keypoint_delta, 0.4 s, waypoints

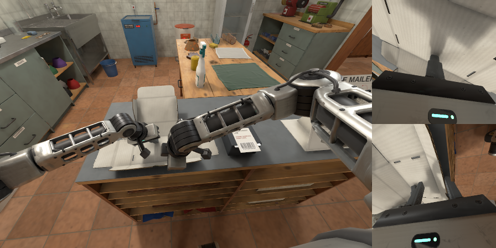R -55 441 258, -26 93 27, 4 29 -96, 52. L -135 486 370, 26 88 40, -94 32 -10, 0. Base. Head -10 46. Camera 503, 0 72 70, 100 0 0

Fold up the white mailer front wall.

R518501518468492482462483512 L499514499494505494503502495 B500500500
